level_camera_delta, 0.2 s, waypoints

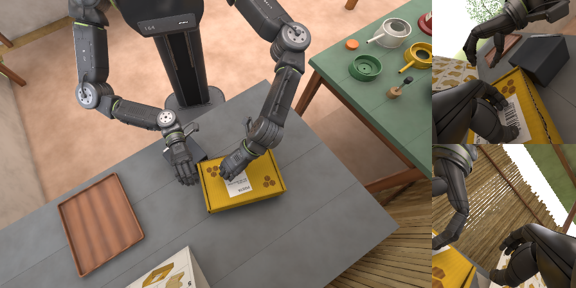R -104 658 161, 30 59 -75, 22 -81 -55, 34, tips 13 16 105, 18 62 106, 3 63 106, -10 63 102, -23 65 92. L 11 707 207, 0 100 -1, 86 1 51, 35, tips 13 -15 104, 17 -63 105, 3 -64 105, -10 -64 102, -23 -66 92. Base. Camera 800, -5 92 38, 100 6 0

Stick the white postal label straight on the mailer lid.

R477496442506496502510t500494500i500506500m500506500r500506500l500506500 L497504513501503501502t500500500i500499500m501499501r500499500l500500500 B500500500
